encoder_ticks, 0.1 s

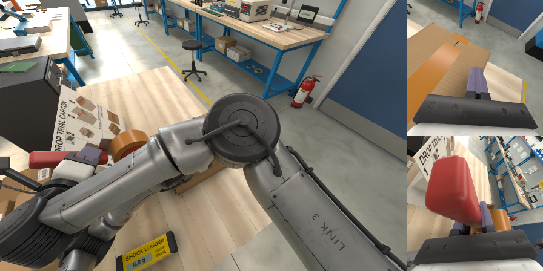R joints 108 -16 -99 93 -140 99 56, 482 213 314, 95 0 -32, 26 -59 76, 22. L joints 51 12 -53 113 -146 67 25, 516 -99 216, 54 -71 -46, -78 -62 5, 0. Torso joints 280. Base. Head -12 50. Camera 236 -16 625, 63 -13 -77, -21 -98 0
3280,1865,919,3110,452,3179,2681,22,2626,2180,1450,3337,391,2812,2333,0,280,0,0,2048,1911,2617

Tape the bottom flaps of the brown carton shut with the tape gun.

3272,1860,899,3113,444,3183,2682,0,2623,2180,1446,3333,392,2815,2333,0,279,0,0,2048,1910,2616
